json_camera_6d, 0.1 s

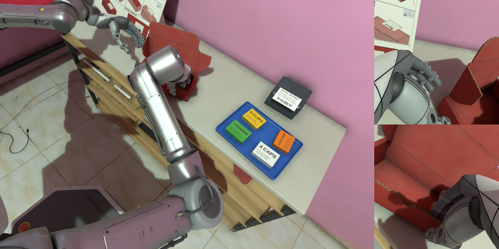R -42 -127 743, -9 54 84, 38 -76 53, 14, tips 16 36 135, 26 66 136, 7 66 136, -11 44 71. L -200 -298 774, 53 79 31, -55 60 -59, 53, tips 13 -16 134, 25 -86 136, 6 -85 136, -11 -86 131. Base. Camera 1372, 9 -53 -84
{"right": {"position": [-0.042, -0.127, 0.743], "rotation": [-0.922, -0.362, 0.136, 0.376, -0.758, 0.532], "gripper": 0.014, "thumb": [0.016, 0.036, 0.135], "index": [0.026, 0.066, 0.136], "middle": [0.007, 0.066, 0.136], "ring": [-0.011, 0.044, 0.071]}, "left": {"position": [-0.200, -0.298, 0.774], "rotation": [0.650, -0.139, -0.747, -0.546, 0.598, -0.586], "gripper": 0.053, "thumb": [0.013, -0.016, 0.134], "index": [0.025, -0.086, 0.136], "middle": [0.006, -0.085, 0.136], "ring": [-0.011, -0.086, 0.131]}, "base": [0.000, 0.000, 0.000]}

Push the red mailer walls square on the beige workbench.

{"right": {"position": [-0.042, -0.127, 0.743], "rotation": [-0.922, -0.362, 0.136, 0.376, -0.759, 0.532], "gripper": 0.006, "thumb": [0.017, 0.040, 0.135], "index": [0.026, 0.060, 0.136], "middle": [0.007, 0.061, 0.136], "ring": [-0.011, 0.044, 0.071]}, "left": {"position": [-0.199, -0.298, 0.774], "rotation": [0.650, -0.139, -0.747, -0.546, 0.598, -0.587], "gripper": 0.053, "thumb": [0.013, -0.016, 0.134], "index": [0.025, -0.086, 0.136], "middle": [0.006, -0.085, 0.136], "ring": [-0.011, -0.086, 0.131]}, "base": [0.000, 0.000, 0.000]}
